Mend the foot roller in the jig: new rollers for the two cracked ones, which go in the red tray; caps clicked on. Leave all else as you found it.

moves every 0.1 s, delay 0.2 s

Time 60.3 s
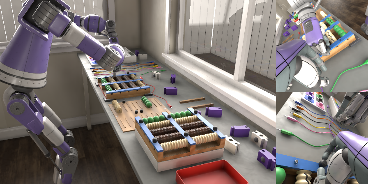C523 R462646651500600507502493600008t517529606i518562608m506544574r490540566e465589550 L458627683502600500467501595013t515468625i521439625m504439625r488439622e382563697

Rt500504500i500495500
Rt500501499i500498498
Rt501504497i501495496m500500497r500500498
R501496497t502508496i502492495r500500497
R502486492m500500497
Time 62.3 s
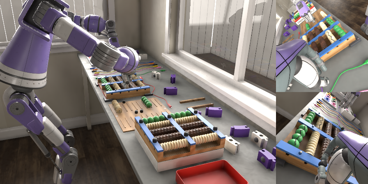C523 R484642580499600504472496596003t518533606i519558608m507545563r490543556e467570492 L458627683502600500467501595013t515468625i521439625m504439625r488439622e382563697

R504532489
R501521498499499500500
R500510501
hold
hold
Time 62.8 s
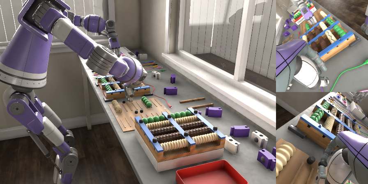C523 R486654573498600503468496595003t518533606i519558608m507545563r490543556e465574493 L458627683502600500467501595013t515468625i521439625m504439625r488439622e382563697

hold
hold
hold
R499499499
hold
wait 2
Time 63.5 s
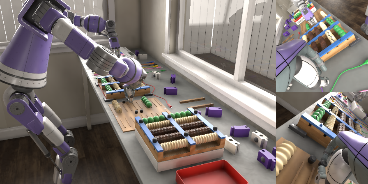C523 R486654573499600503468497595003t518533606i519558608m507545563r490543556e465574493 L458627683502600500467501595013t515468625i521439625m504439625r488439622e382563697

R500503501
R500506502501500499500
R499507502
R500505501
hold
R500501500
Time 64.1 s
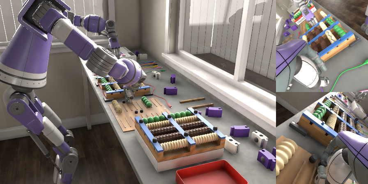C523 R486657574499600504468496595003t518533606i519558608m507545563r490543556e465576494 L458627683502600500467501595013t515468625i521439625m504439625r488439622e382563697

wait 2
Rt501504498i501495498 L503502489t500495500i500505500m500505500r500505500
R500501500500501500500t501500500i500499500 L506504477t501487496i500507498m500504498
Rt500499500i500501500 L508506463500500501500t500497500i500502500m500502500r500502500
Rt500498500i500502500 L510506454t501493498i500504499m500502499r500501500
Rt500497501i500502500 L511507448500500501500t502481492i499511496m500506498
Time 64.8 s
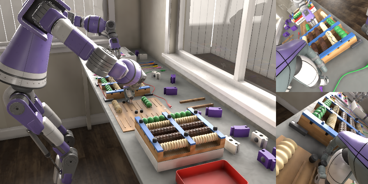C523 R486657574500600504468496595004t518533606i519559608m507545563r490543556e465576493 L459628677502600500467501595001t515460623i521444624m504443624r488443622e383565696

Rt500496501i500503500 L511509448t500499500i500501500m500501500e517511493
R500500499t499491500i498510500m500499504r500499504 L510518457t500497499i500502499m500501500
R500497499t499490500i498511499m500498507r500498506 L507526469500500500500t500507503i500499501m500498502
R500487500t499491500i498506499m500499509r500497507 L503528482t500506502m500499501
R501474502t500498500i499500500r500499506 L502522494
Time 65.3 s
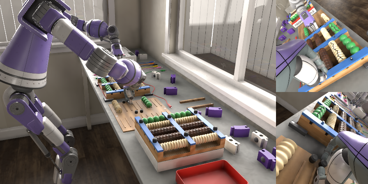C523 R486657574500600504469496595014t517526606i518566608m507544565r490542558e465575493 L465634653500600500467500595000t515456622i521445624m504445624r488443622e391572692

R502463510t500503500m500501504r500500504 L500516500
R503461521r500500503e513484506 L500511501
R505473538t500503500m500500502 L499512501
R508488552r500500501 L499514502i500498500
R509499559 L499515502t500498500m500497502
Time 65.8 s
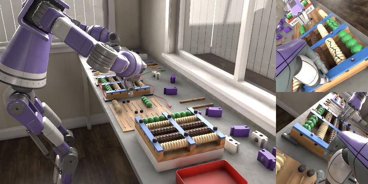C523 R487642579500600504469496595017t517524606i517569608m507544573r490540565e469569495 L466642650501600500467501594003t515464625i521446625m504446624r488443622e392575690

R510500559 Lt501497499
R510499558e514505553 Lt500497499i501497501
R509500558e511503554 Lt500497499m500496503
R508499559e507502556 Lt500496499r500502500
R504501559500500500500e502504557 Lt500490497i500501500m500499501r500505500
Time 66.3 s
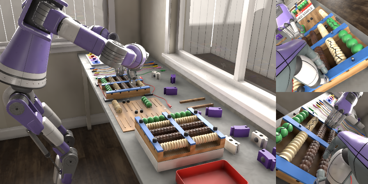C523 R490640608499600504468496595016t517525606i517569608m507543574r490540566e476573522 L466642650501600500467500594003t515464624i521446624m504446624r488443622e392575690

R499499559e498502555 Lt501484495i499505498m500501500
R492501556501500500500e494502552 Lt501479492i499508497m500502499
R487500557502500500500e490501551 L498514501
R486501553502500500500e486501549 Lt502480493m500501500
R486504547502499500500e483501545 Lt502481493i499507497
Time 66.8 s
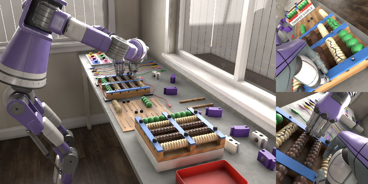C523 R488640638498600504468496595016t517525606i517569608m507543574r490540566e474575550 L466642650501600500467500594002t515463624i521445624m505447623r488448622e392575690

R490508535 Lt501482494
R494510521501500500500 Lt501484494i500506498m500499500
R499510509 Lt501486495
R501508503 Li500506498
hold
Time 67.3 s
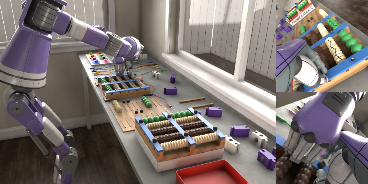C523 R482643656498600506468493594016t517525606i517569608m507543574r490540566e467576567 L466642650501600500467501594001t515463624i521445624m505448623r488448622e392575690

Lt501484494i499506498
Lt501483494i499507498
Lt501482493m500501500
Li500508497
R503501500
R504501501 Lt502483494i500507498
R503501501 Lm500499500
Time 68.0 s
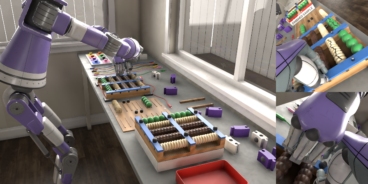C523 R482644656498600507468493594016t517525606i517569608m507543574r490540566e466576567 L466642650501600500467501594001t516463624i521445624m505448623r488448622e392575690

Lt501484494i499506498
Lt501484495
Lt501485495
R501502502t501504500i501495500 Lt501484494
R501504503
R501505503t500504500i500495500
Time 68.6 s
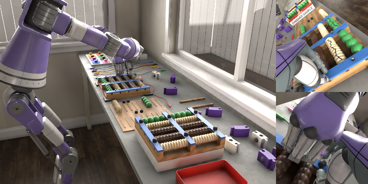C523 R483645656498600507468493594015t517526606i517568608m507543574r490540566e466576568 L466642650501600500467501594002t515463624i521445624m505447623r488448622e392575690

R501505501i500495500 Lt502482494i500507498
Rt500502500i501495500 Lm500501500
R502502501t500502500i501495500 Lt502481493
Rt500503500i500500499 Lt501482493
Ri500501500 Lt501484494m500499500
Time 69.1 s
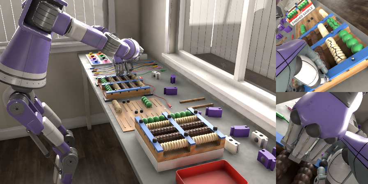C523 R482646657498600507468493594006t518531606i518560608m507543574r490540566e465577569 L466642650501600500467501594001t516463624i521445624m505448623r488448622e392575690

Rt501506497i501493497m500500499r500500499 Lt501486495i499505498m500499501
Rt501512494i502486493m500500497r500500497 Lt501487496
Rt502517490i504482489 Lm500499501
Ri504483490m500500497r500500497
Rt502518490i504482490m500500497r500500497
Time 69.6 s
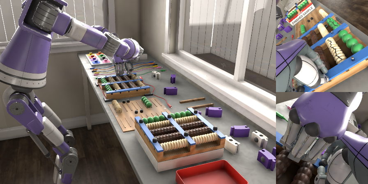C523 R483646657498600506468493594004t518532606i518560607m507543572r490540564e464577569 L466642650501600500467501594002t515463624i521445624m505448623r488448622e392575690

Rm500500497
R501501500i504482489m500500497r500500497
Rm500500497r500500497
hold
Rt501510495i502490495m500500499r500500499
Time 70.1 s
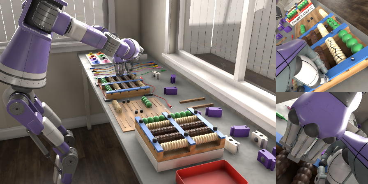C523 R483646657498600506468493594004t518532607i518559608m507544567r490540559e465577569 L466642650501600500467500594002t515463624i521445624m505448623r488448622e392575690

R501501500t500499500i500499500m500500502r500500502
Ri500501500m500500502
R501500500t500498500i500502500
Rt500497500i500502500
Rt500497500i500502500
Ri499503499 Lt501487496
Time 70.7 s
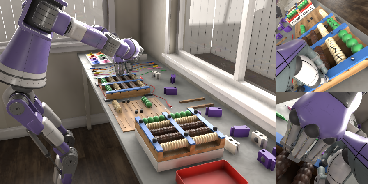C523 R482646657498600506468493594008t517530607i518562609m507544568r490540560e465577569 L466642650501600500467500594002t515463624i521445624m505448623r488448622e392575690

hold
Ri499503500m500500502r500500502
Rt500506499i501495500m499500506r500500506
R502501501i501495500
Ri501495500
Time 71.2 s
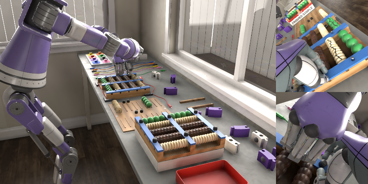C523 R483646657498600507468493594007t517531607i518563608m506543572r490540564e465577569 L466642650501600500467500594002t515463624i521445624m505448623r488448622e392575690

Rt500502500i500500499
Rt501503498i501493497m500500499r500500499
Rt501510494i502487492m500500497r500500497
Rt502515491i503482490
Rm500500497r500500497
Rt502517491i504482490m500500497r500500497
Rm501500497r500500497
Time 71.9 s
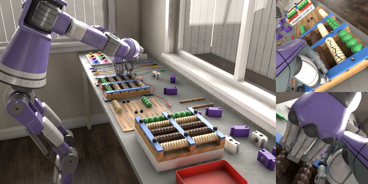C523 R483646657498600507468493594003t518533606i519559608m506543571r490540563e465576569 L466642650501600500467500594002t515463624i521445624m505447623r488448622e392575690

R501501500m501500497r500500497
Rt502517490m500500497r500500497
hold
Rm500500497r500501498
hold
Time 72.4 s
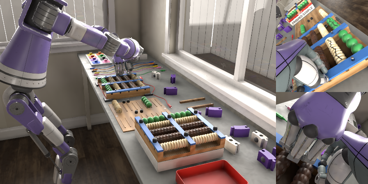C523 R483645657498600507468493594003t518534606i518559608m506543566r490541558e465576569 L466642650501600500467500594002t515463624i521445624m505447623r488448622e392575690

hold
R502500500m500501498r500501499
R501498500
R502496500
R502494500i504482488m500501500r500501499
R502493500
R502492501
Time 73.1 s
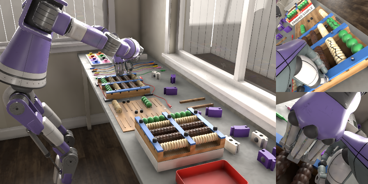C523 R483645657498600506468494594003t517534607i518559609m507544563r490542557e465576569 L466642650501600500467500594002t515463624i521445624m505447623r488448622e392575690

R501496500
R500498501
R501499501
hold
hold
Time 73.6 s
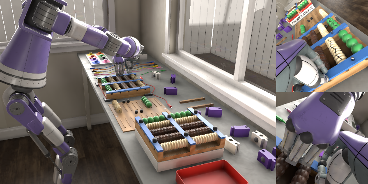C523 R483642657498600507468493594003t518534607i518559609m507545563r490543556e467575567 L466642650501600500467500594002t515463624i521445624m505447623r488448622e392575690

hold
hold
hold
R500502501
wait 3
R504497493t501514491i503484489 L498511500t501491497i500501500m500496501r499497500
